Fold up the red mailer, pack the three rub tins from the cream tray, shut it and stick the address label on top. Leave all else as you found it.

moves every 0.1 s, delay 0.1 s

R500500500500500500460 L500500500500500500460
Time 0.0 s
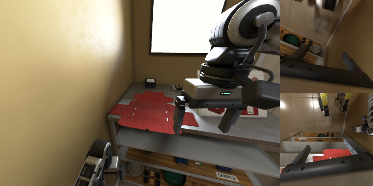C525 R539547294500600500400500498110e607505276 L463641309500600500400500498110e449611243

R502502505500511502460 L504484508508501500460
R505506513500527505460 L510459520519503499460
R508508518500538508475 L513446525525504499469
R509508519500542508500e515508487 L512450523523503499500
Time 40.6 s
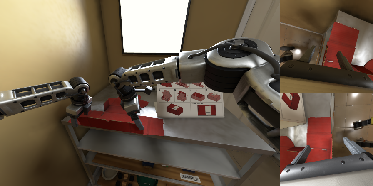C525 R502576338534593511506510401110e546508300 L422586349469594515515490598072e394534284

R499529499
R499518500500500500500
R500507500
hold
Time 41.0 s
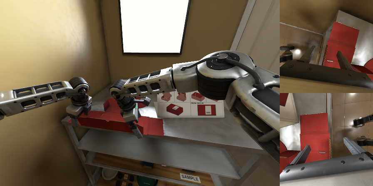C525 R501586337535593510503510401110e544513301 L422586349469594515515490598072e394534284

hold
R500500502499500500460 L500501502499500500460
R500500504499499500460 L500500503498499500460
R500500503499499500460 L500500502498499500460
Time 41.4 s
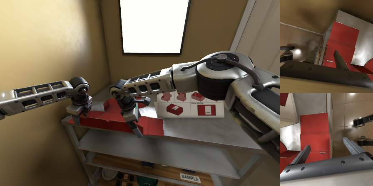C525 R501586338534593510503509400093e544513302 L422586349469594514515490598037e395534284

R500500501499500500460 L500500500499500500468
R500500500500500500460
R500500500500500500460
L500500501500503500500
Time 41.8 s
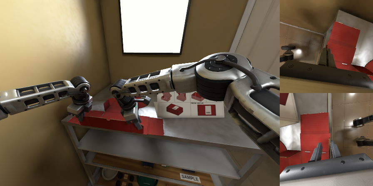C525 R501586338534593509503509400015e544514302 L422586350469594512514492599002e396534285

R500500500500499500500 L500500503500507501500
R500501502500495500500 L501500506501515502500e498496498
R500500505500489499500 L502500509501523502500
R499499509500479498500 L505499512500532503500
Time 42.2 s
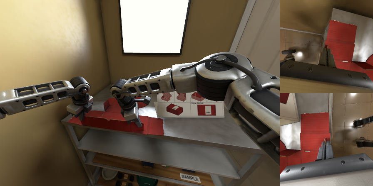C525 R501586339534593511511508401002e544514302 L423586352471594520535491593002e394533284

R497499512500469498500 L508499515500539503500
R494499515500462497500 L512499515501544504500
R491499515499459497500 L514499513501546504500
R488499514499456496500 L517499510501548504500
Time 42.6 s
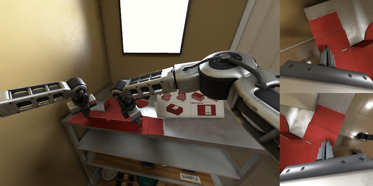C525 R500585344529592525552506415002e546513302 L426585357481592533577494563002e393533283

R485499513499454496500 L518499507501548504500e494500494
R483499510499453496500 L520500503501548504500e494498493
R481500507499452496500e512500501 L520500500501547504500e497501494
R481500504499452496500e512500501 L520500497501547504500
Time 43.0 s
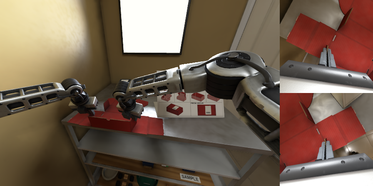C525 R493585349513591539594501466002e549513302 L434584360502591540600499498002e390533280

R480500501499453496500 L519500495501547504500
R481501498499455496500 L517501492500546504500
R482501495499457497500 L515501490501544503500
R485501493499460497500 L512501488501540503500
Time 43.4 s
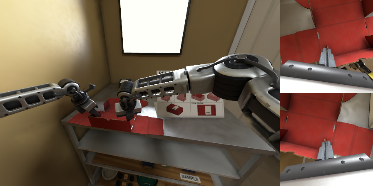C525 R485585349491592539594495533002e555514303 L441585357522592533577504436002e389535279

R487501492499464497500 L510501488501536503500
R490502493499471497500 L507501490500529503500
R494501494500479498500 L505501492500521502500
R497501496500489499500 L503501495500512501500
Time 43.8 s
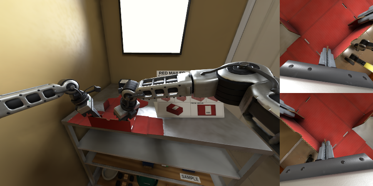C525 R481585346477593530568493573002e559518304 L445585353531593521539507408002e390537280

hold
hold
hold
R500501498 L503500497
R501501495499498499500 L504500495
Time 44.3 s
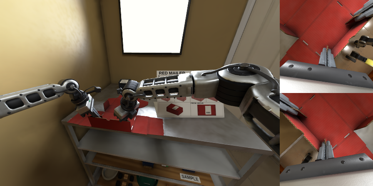C525 R480586346476593529564492576002e559519304 L445585352532593519534507406002e390537280

R502501494 L505500493
R503501494 L506500493500501500500
R504501495 L507500494
R505501496 L507500495
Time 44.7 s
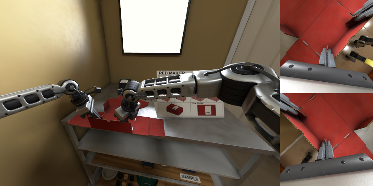C525 R481586343476593529564493577002e561519304 L446585350532593519534507406002e389537279

R505501497500498499500 L508500496500501500500
R505501497 L508500496500500500500
R506501498 L508500497
R506501499 L509500497
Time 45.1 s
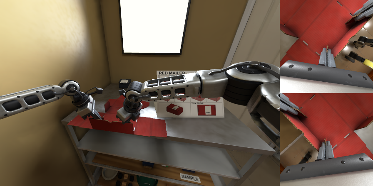C525 R484586342476593529563492577002e564518304 L449585348532593519535507407002e389537279

R506501499500498499500 L509500498
R506501499 L509500498500501500500
R506501499 L509500498
R507501499 L509500498500500500500
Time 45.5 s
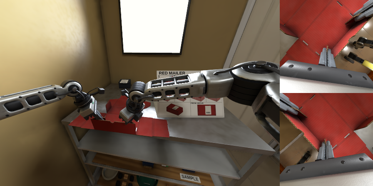C525 R487586342476593529562492578002e566518303 L451585347532593519535507407002e390537280

R507501499500498500500 L509500498
R506501499 L508500498e503496503
R503501500 L506501499
R501501501500500500500 L503501500500500500500
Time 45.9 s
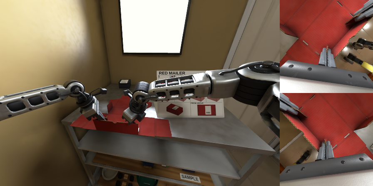C525 R490586341475593528561492579002e570518303 L454586347532593520537507407002e391537280

R502500503500508500500 L500500503500493500500
R504500505500517501500 L498500507500483499500
R508500508500528502500e492491498 L495500510500472498500
R512499509500537503500e489487497 L491500512500463497500
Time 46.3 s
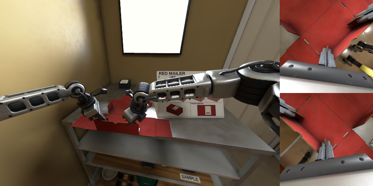C525 R491586343479592532573493568002e569516302 L454586348529592525551507414002e390536280

R515499508500542503500 L488500512499458497500
R517500506500543503500 L486500511499457497500
R516500504501540503500 L486500508500460497500e502495502
R515500502501536502500 L487500505500465497500e502495502
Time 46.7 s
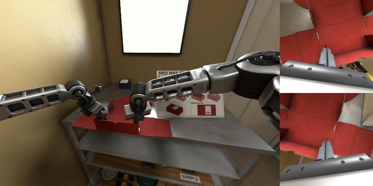C525 R496585346493592539597497524002e565513302 L450585353518592535586503450002e391535280

R512500501501528502500 L489500503500473498500e502497502
R508500500500519501500 L492500502500481499500e502499502
R505500500500511501500 L496500501500489500500e502499502
Le501499501
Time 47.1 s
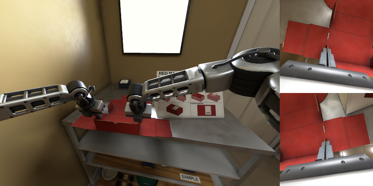C525 R501585346506591540599500484002e562511302 L445585354506591540599500487002e391534281

hold
hold
R500499500500501500522 L499500500500499500522
R500496500500502500500 L499497500500498500500
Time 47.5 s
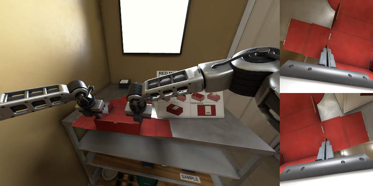C525 R502585346507591540598501480013e562511301 L445585354504591540600500491002e391534281

R501487499500503500500 L498487499500497500500
R501478498500503500500 L499477498500497500500
R501469497 L499468498
R505466497499502500500 L496466500501499499500
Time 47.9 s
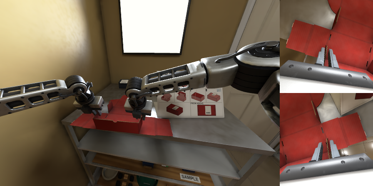C525 R502579345509591540597501477024e562509300 L445579353503591540600500494024e391532281

R525477503495499501500 L479476511507502499500
R547493508490495501500 L461491523512505499500
R558506510489493502500 L453507527513506498500
R557514507490493504500 L455516523511506497500
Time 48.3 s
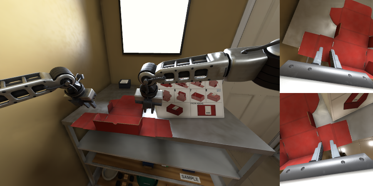C525 R515571347506595531598500480024e572506298 L434571360506586550599499490024e387531276

R549527502494496505500 L461527514506503496500e487513482
R538538498498499505500 L469535507502501496500e491512487
R523541497500500503500e522518494 L481537503500500497500e496511493
R511536498e509514499 L490533501
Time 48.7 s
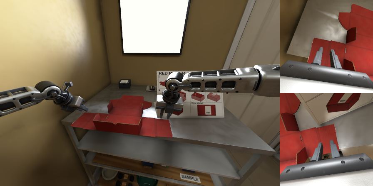C525 R534583347498597525599506485024e592514293 L418583365513582556599494486024e382536269

R504522499500500501500e501508502 L497520500500500499500
hold
hold
hold
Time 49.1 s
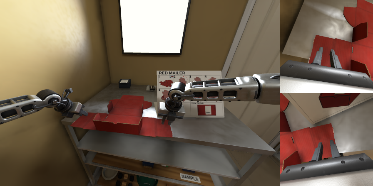C525 R536591347497597525599507485024e594518293 L417590365514582556599493486024e381539268

R499501500500500500540 L500501498500500500540
R499503499500499500540 L500503495500499500540
R500506499500499500537 L499506495500499500540
R500508500 L500507498500500500540
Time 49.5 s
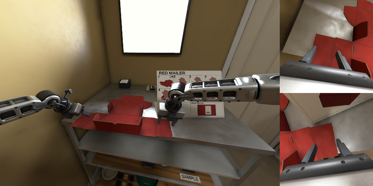C525 R536592347496597525599507486064e594518293 L417591364514582556599493486077e381539267

R500509500 L500509500500500500530
R500510500 L500511500
R500511500 L500512500
R500511500 L500511500
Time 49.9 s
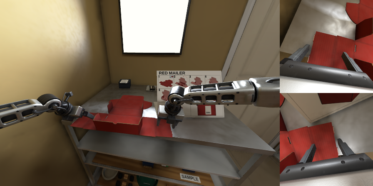C525 R536596347496597525599507486072e594521294 L417595364514582556599493486108e381541267

R497507500 L503507500
R494504501 L506504499
R491504501 L510504499
R488503502500500501500 L511504498
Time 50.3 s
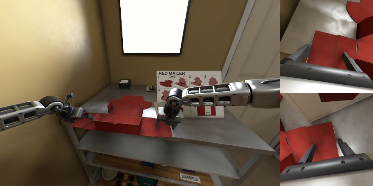C525 R535597347498597525599506486074e593521295 L418596364512581557599494487109e381541268

R489503501 L509503499
R491501501 L507502499
R492497501501499505507 L507498499499501497500
R492492501501499507500 L507493499499501494500
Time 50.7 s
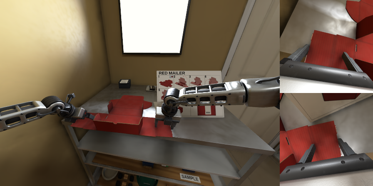C525 R534597347500597524599504485075e591521296 L419596363511582557599495487110e381541268

R492487501501499509500 L508486500499502492500
R492483500502499510500 L510482500498502490500
R491482500502499512500 L511481499498501488500
R489481501502500513500 L512481499498501487500
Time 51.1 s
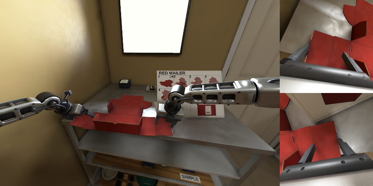C525 R533593347490596526598514486075e595521293 L419591363519581555598486487110e381540267

R487481501502500513500 L513482498498502487500
R486482501502499513500 L515483499498502487500
R485485501502499514500 L515484499498501487500
R489487502502500512500 L512485499499501488500
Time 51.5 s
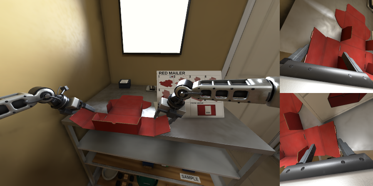C525 R530585348476593528595529486073e600521290 L422583363532578553595471487109e380540266

R492491501501500508500 L508491499499501492500
L504497499
R497499500
L502500500500500499500
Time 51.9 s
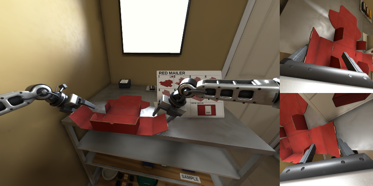C525 R528582348468590529592537487073e602522288 L424579363538576552592463487109e380540266

hold
hold
R507499498501499502500 L492500501500500498500
R517501497501499504500 L483502502499500497500
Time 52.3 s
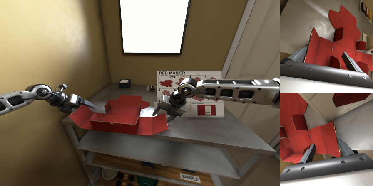C525 R528582348468590529592537487073e602522288 L424579363539576553592462487109e380540266

R521511497500500505500 L480513502500500501500
R519521498500500505500e516511487 L483525502501500506500
R512525498500500504500 L489529501
R504522499501500503500 L496523501
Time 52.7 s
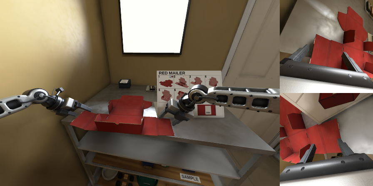C525 R536588347461587530589544488072e609526283 L416586364536577553593465487108e379541264

R495514501 L504511500499500494500
R488503502 L509498499498500488500
R486492502500500501500 L510488498499500490500
R488485502500500502500 L511483498500500495500e499493500
